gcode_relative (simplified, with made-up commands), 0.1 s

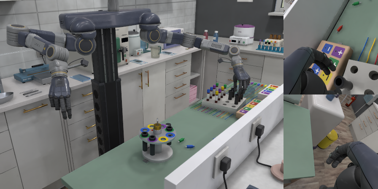R 379 -439 246, 0 0 -100, 92 -39 0, 45, tips 15 17 124, 24 77 125, 7 77 126, -10 40 66, -21 39 60. L 482 552 119, 0 0 -100, -90 43 0, 37, tips 15 -21 125, 24 -73 126, 6 -73 126, -10 -40 66, -21 -40 59. Base. Camera 1278 -729 677, -75 54 -38, 59 80 -2

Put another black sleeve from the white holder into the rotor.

T1 G91 G1 X0.0 Y0.0 Z0.0 A0.0 B0.0 C0.0 S45.7
T2 G91 G1 X-0.3 Y0.0 Z-1.6 A0.0 B0.0 C0.0 S36.2
